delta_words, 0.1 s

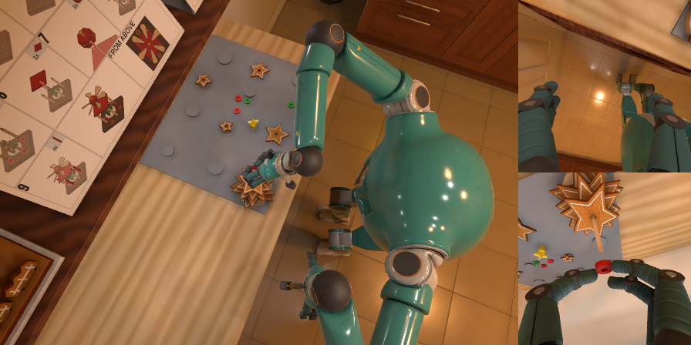R -8 840 282, -55 81 19, -55 -17 -82, 14, tips 0 -18 129, 12 16 131, -12 11 129. L 140 829 -37, -1 100 -1, 10 1 100, 126, tips 0 75 145, 12 -74 147, -12 -74 147. Base. Camera 1058, 2 95 31, 100 -2 0

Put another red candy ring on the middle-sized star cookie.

R right 1 down 3 tipaway 0 close 14t500504497i500494498m500500500 L right 0 B500500500
